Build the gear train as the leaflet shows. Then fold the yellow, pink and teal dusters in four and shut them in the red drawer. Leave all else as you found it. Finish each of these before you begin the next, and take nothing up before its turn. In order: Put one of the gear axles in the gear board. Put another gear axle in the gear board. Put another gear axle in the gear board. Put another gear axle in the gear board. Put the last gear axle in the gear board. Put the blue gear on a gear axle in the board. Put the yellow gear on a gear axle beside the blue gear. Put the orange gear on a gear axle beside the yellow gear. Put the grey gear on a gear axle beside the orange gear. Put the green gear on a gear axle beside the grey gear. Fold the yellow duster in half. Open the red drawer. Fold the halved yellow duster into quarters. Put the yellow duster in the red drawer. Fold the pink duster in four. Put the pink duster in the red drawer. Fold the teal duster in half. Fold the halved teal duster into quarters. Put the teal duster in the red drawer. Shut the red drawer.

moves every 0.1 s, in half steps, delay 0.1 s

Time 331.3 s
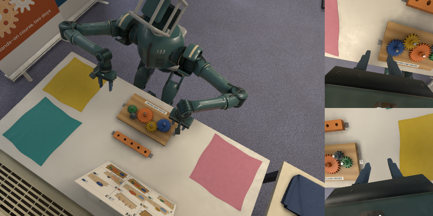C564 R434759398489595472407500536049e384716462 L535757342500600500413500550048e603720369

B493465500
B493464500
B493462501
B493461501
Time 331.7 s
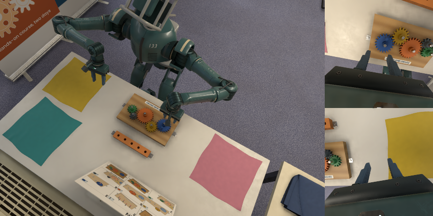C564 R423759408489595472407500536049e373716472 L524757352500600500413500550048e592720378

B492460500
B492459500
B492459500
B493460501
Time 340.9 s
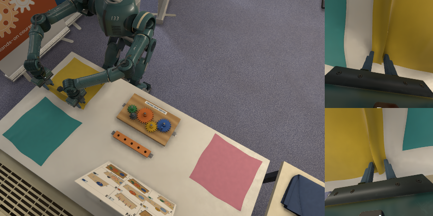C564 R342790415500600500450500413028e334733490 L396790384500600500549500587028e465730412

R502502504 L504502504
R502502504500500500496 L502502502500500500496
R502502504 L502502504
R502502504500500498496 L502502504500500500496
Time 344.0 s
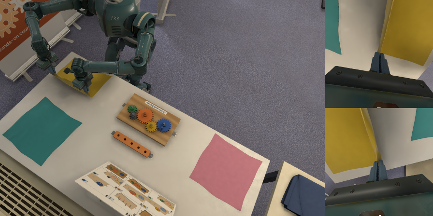C564 R351773431494599490451488414003e324724504 L405773401494599490549512586003e482720409

R519490536492500503500 L521488536492500503500
R519492536492500503500 L521492536492500503500
R521494536492500505500 L521494538494500506500
R521496536494500506500 L523498538494500506500
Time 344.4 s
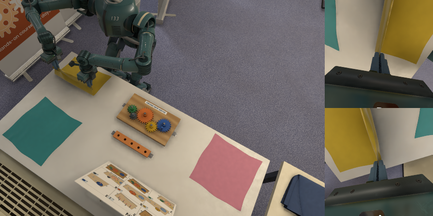C564 R355771439491598484451481415003e320723511 L409771408491598484548519585003e488718409

R521500538494500506500 L523502538492500503500
R521504538492500505500 L521504536492500503500
R521510536492500503500 L521508536492500503500
R521514534494500504500 L521512536494500504500
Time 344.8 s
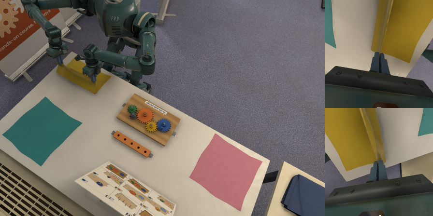C564 R360771447487597478452474416003e318723516 L414771416487597478548525584003e493717409

R518518531494500504500 L521518534494500504500
R518522531494500506500 L520522532494500504500
R516528529496500504500 L516528529494500504500
R512532523496500504500 L514532523496500502500e498506500
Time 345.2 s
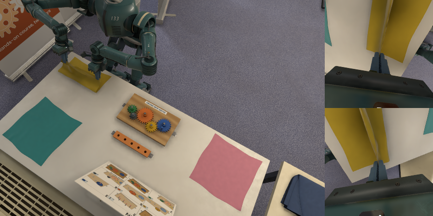C564 R364775453484595473453469417003e317725519 L418775423485595473547531583003e495718409

R509532517 L511532517496500502500
R507528513498500502500 L507528513
R503522508 L505524508
R502514504 L502514504
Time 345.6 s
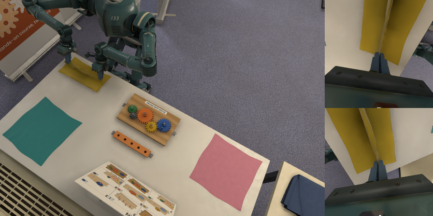C564 R366781457483594471454466418003e316727520 L420781427483594471547534582003e495720409

L502506502
R500502500
hold
hold
R500500500498500500500
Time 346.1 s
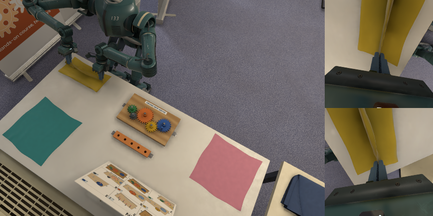C564 R366783457483594471454466418003e316728521 L420783427483594471547534582003e495721409

L500502500
R500504502 L500504500
R502508504 L502508502
R504514506 L502512502
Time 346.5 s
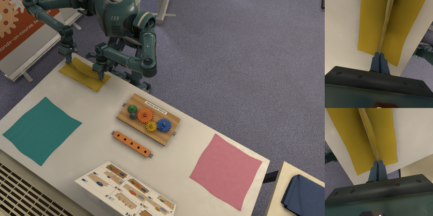C564 R366783457483594470454466418003e316729521 L420783427483594471547534582003e495721409

R505516508 L502516504
R503514508 L502514504
R504510506500500500509 L504510504500500500509
R505506508502500500500 L504504506
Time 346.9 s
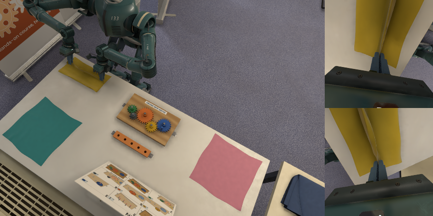C564 R367786459483594470454466418003e316730521 L420786428483594471547534582003e494723409

R507500511504500498521 L505500508502500498522
R509494515506500496500 L507496513504500496500
R509492515506500496519 L509492515506500496518
R511492517506500496500 L511490519508500497500
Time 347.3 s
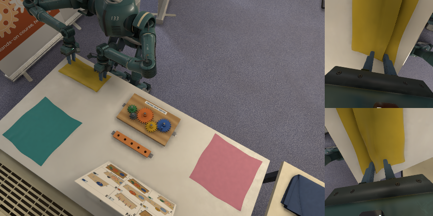C564 R368786461485595473453469417030e316730521 L422786430485595473547531582031e494723409

R512490521508500495516 L512490521508500495515
R512490523510500495500e498486504 L514490523508500495500
R512488523510500495507 L512488523510500495508
R512482521510500495500 L512484521510500495500
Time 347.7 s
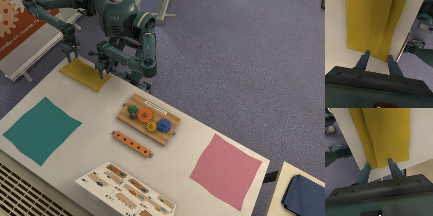C564 R370784466488597479452476416055e316729521 L424784435488597479548525584054e495722409

R513476517511500493500 L511476517511500493500
R511472515511500493500 L509470515511500493500e502478502
R509468515510500495500 L507468515510500495500
R507464513510500495500 L507466515510500495500
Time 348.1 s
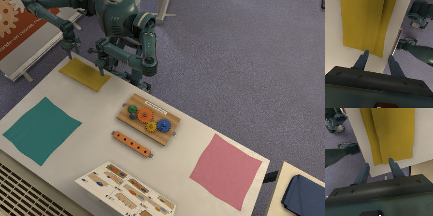C564 R373778469492599486451484414055e316726521 L426778438492599486549516586055e496720409

R507466513511500493500 L509466513511500493500
R507470511508500495500 L507470509508500495500
R505480508506500496500 L504480506506500496500
R502490504 L502490504
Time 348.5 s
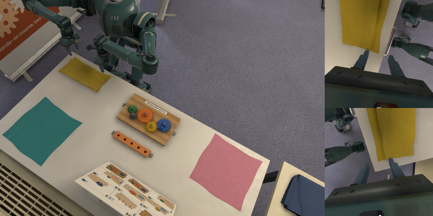C564 R374772472496600493451492413055e316722521 L428772441496600493549508587055e496716410

R500496500
hold
hold
R496504496502500498496 L496504494502500498496
R493508489502500498487 L491508487502500498486
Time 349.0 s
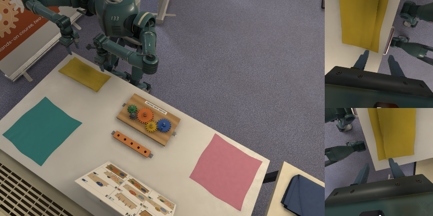C564 R374771472496600494451493413055e317722521 L428771441496600494549507587055e496716410

R488514479504500496500 L482512475504500496500
R484518471506500496485 L477516466506500496486
R481520464508500495500 L471520458508500497500
R479522462508500495488 L469522455508500497489
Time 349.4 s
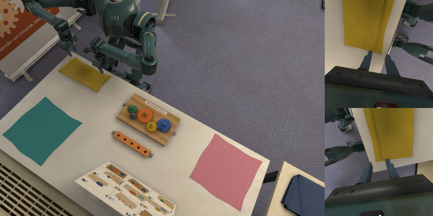C564 R372773468499600497451497413033e317724520 L425773437499600497549503587033e495718409

R481524464508500497500 L469524455508500497500
R482524469506500496496 L473524462506500496496
R488524475504500496500 L480526472504500496500
R491528483502500498500 L487528483502500498500
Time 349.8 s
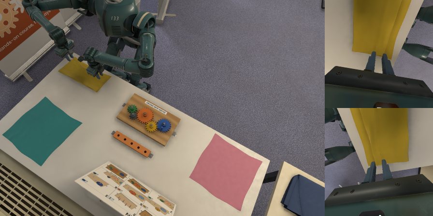C564 R368778461502600503451504413018e318727516 L419778428502600503549496587018e491722409

R497530492 L493530491
R498530498 L498530496e496510500
R500528500500500500500 L500526500e498504500
R500524502 L500522500
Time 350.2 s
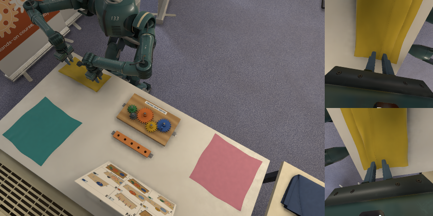C564 R367784458503600505451505413018e318730515 L417785425503600505549495587018e489725408

R500518500 L500518500
R500514500 L500514500
R500510500 L500510500
R500510500 L500510500
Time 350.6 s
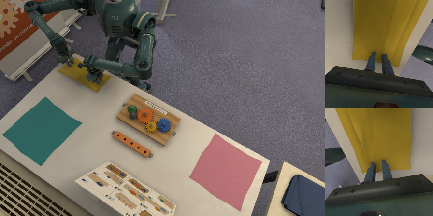C564 R367788458503600505451505413018e318732515 L417788425503600504549495587018e489726408

hold
R500506500 L500506500
hold
hold
R500506502500500500503 L502506502502500500504
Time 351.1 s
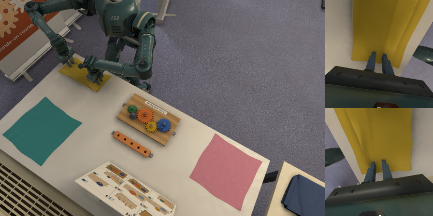C564 R367789459503600504451505413018e318732515 L417789425502600504549495587018e489727408

R502506502500500500508 L502506504500500500509
R502506504 L504506504
R502506504500500500505 L504506504500500500507
R502506504 L506506506500500500500
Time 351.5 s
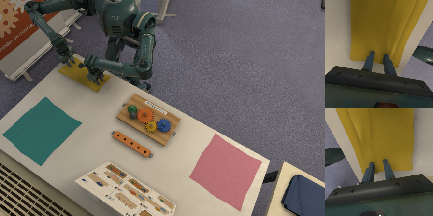C564 R368789459502600504451505413029e318732515 L417789426502600503549496587031e489727408

R502506504500500500504 L504506506500500500506
R504506506500500500500 L506506506500500500500
R502506506500500500505 L504506506500500500506
R502506506500500500500 L506506506500500500500
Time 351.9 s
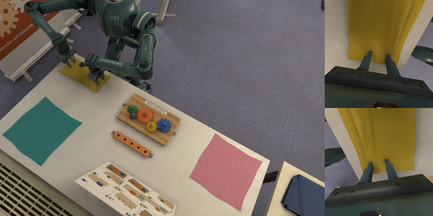C564 R368789460502600503451503413037e318732515 L418789427501600502549497587043e490726408

R502506504500500500505 L504506506500500500506
R504506506 L506506506
R502506506500500500503 L504506506500500500504
R502506506 L504506506
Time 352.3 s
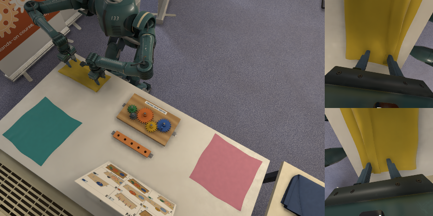C564 R369789461501600502451502413046e318732516 L419789428501600502549498587053e490726408

R502506504 L504506504
hold
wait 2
R502500502 L502500502
R502494502500500500497 L502494502500500500497
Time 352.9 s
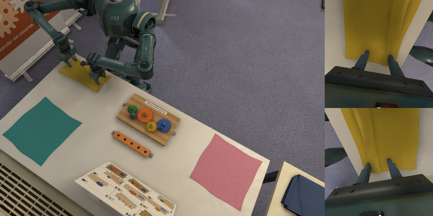C564 R369789461501600501451502413046e318732517 L419789429500600501549499587053e491726408

R500490500498500502500 L502490502
R498486500498500502492 L502486502498500500490
R498490498 L500490502498500500493
R498496496500500500493 L500496502500500500493
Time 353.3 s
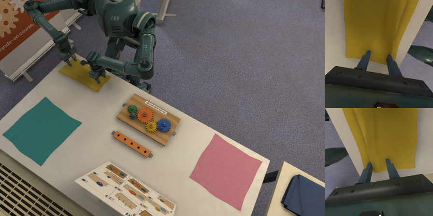C564 R369788461500600500451500413038e317731517 L419787429501600501549499587042e491726408

R498500496
R498500496500500500494 L502500502500500500483
R496500496 L502500502
R496500496500500500494 L502500502500500500492
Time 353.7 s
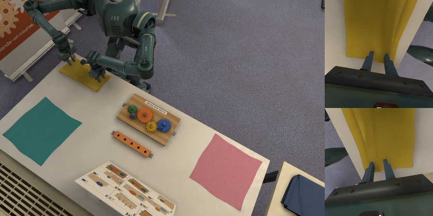C564 R368787461500600500451500413025e318731516 L420787430501600501549499587026e491725408

R498500496 L502500502
R498500496 L502500502
hold
hold
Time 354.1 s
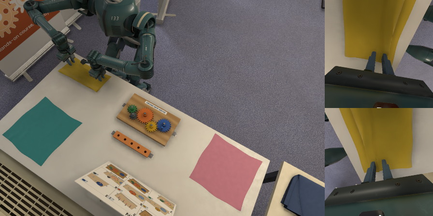C564 R368787460500600500451500413019e318731516 L420787430501600501549499587018e491725408

R500504500 L500504500
R500508500 L500510500
R500512500e500496498 L500512500
R500512500e502498500 L500512500
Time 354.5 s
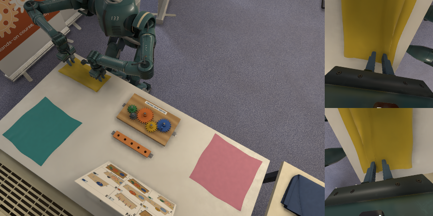C564 R368788460500600500451500413019e318731516 L420788430501600501549499587018e491726408

R500508500 L500508500
R500508500500500500503 L500506500500500500503
L500506502
R502506504500500500505 L502506504500500500506
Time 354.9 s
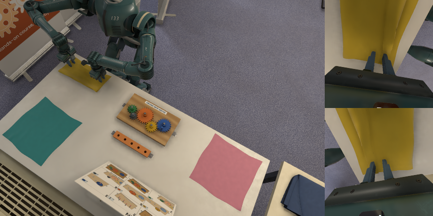C564 R368789459500600500451500413021e318731516 L420789430500600501549499587021e491726408

R504506506 L504506506
R503506508500500500506 L506504506500500500506
R504506506 L506506506
R503506508500500500506 L504506506500500500506
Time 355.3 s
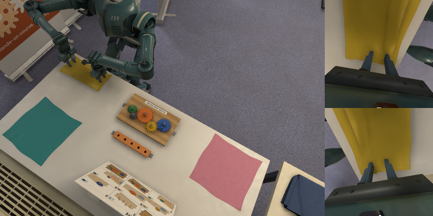C564 R368789460500600500451500413032e318731516 L420789431500600500549500587032e491726408

R503506508 L504506506
R503506508500500500507 L506506506500500500507
R505506508 L506506506
R505506508502500500506 L506506506500500500506
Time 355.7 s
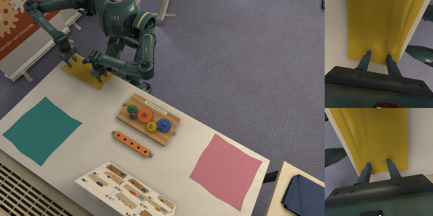C564 R369789462500600500451500413044e317731517 L421789432500600500549500587044e491726408

R503506508 L503506508
R504506506500500500504 L503506508500500500505
R504506506 L504506506
R504506506 L506506504
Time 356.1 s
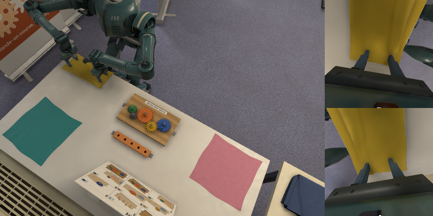C564 R370789463500600500451500413053e317731517 L422789434500600500549500587054e492726408

hold
L502506502
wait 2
R496506496 L496506494
R493506489 L493506487
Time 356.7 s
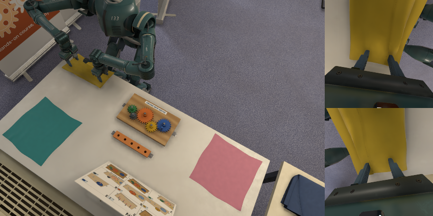C564 R370789463500600500451500413053e317731517 L422789434500600500549500587054e492726408

R489506483 L489504481
R488506479 L488504479
R486506477 L488506479500500500500
R488506479500500500500 L488504479
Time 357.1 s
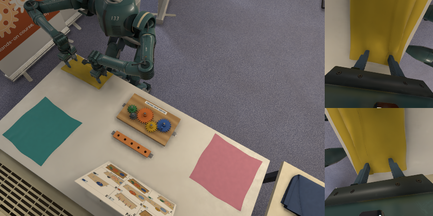C564 R368789461500600501451501413054e318731516 L420789431500600501549499587054e491727408

R488506479 L488504477
R488504479 L488504477
R489506483 L491506483
R493506489 L493506491500500500500
